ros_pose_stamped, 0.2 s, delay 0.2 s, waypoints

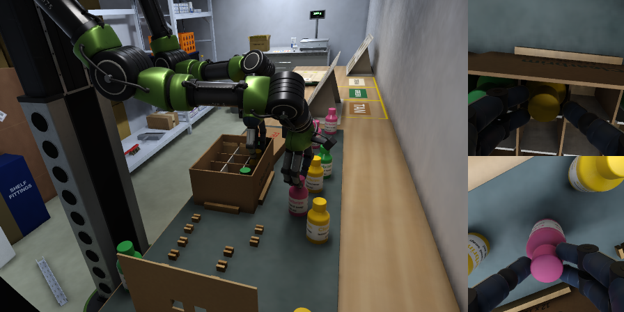R 658 -76 116, 0 0 -100, -34 -94 0, 21, tips 0 -20 145, 12 17 146, -12 18 146. L 517 33 126, 1 3 -100, 1 -100 -3, 29, tips 0 24 145, 12 -24 147, -12 -22 147. Base. Camera 734 -699 496, -33 83 -45, 94 33 -7
right_pose: {position: {x: 0.6582, y: -0.0764, z: 0.1157}, orientation: {x: -0.985, y: 0.171, z: -0.001, w: 0.000}}
right_gripper: {position: 0.0207}
right_thumb: {thumb_x: 0.0000, thumb_y: -0.0202, thumb_z: 0.1450}
right_index: {index_x: 0.0115, index_y: 0.0174, index_z: 0.1463}
right_middle: {middle_x: -0.0115, middle_y: 0.0178, middle_z: 0.1463}
left_pose: {position: {x: 0.5166, y: 0.0328, z: 0.1264}, orientation: {x: -1.000, y: -0.004, z: -0.004, w: 0.017}}
left_gripper: {position: 0.0294}
left_thumb: {thumb_x: 0.0000, thumb_y: 0.0240, thumb_z: 0.1452}
left_index: {index_x: 0.0115, index_y: -0.0235, index_z: 0.1471}
left_middle: {middle_x: -0.0115, middle_y: -0.0216, middle_z: 0.1470}
base: {forward: 0.0000, left: 0.0000, turn_left: 0.000}

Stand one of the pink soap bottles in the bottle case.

right_pose: {position: {x: 0.6509, y: -0.0738, z: 0.1656}, orientation: {x: -0.985, y: 0.173, z: 0.000, w: 0.001}}
right_gripper: {position: 0.0057}
right_thumb: {thumb_x: 0.0000, thumb_y: -0.0093, thumb_z: 0.1405}
right_index: {index_x: 0.0115, index_y: 0.0081, index_z: 0.1435}
right_middle: {middle_x: -0.0115, middle_y: 0.0108, middle_z: 0.1439}
left_pose: {position: {x: 0.5311, y: 0.0605, z: 0.1597}, orientation: {x: -0.998, y: -0.066, z: 0.000, w: 0.013}}
left_gripper: {position: 0.0303}
left_thumb: {thumb_x: 0.0000, thumb_y: 0.0250, thumb_z: 0.1452}
left_index: {index_x: 0.0115, index_y: -0.0240, index_z: 0.1471}
left_middle: {middle_x: -0.0115, middle_y: -0.0240, middle_z: 0.1470}
base: {forward: 0.0001, left: -0.0008, turn_left: -0.001}
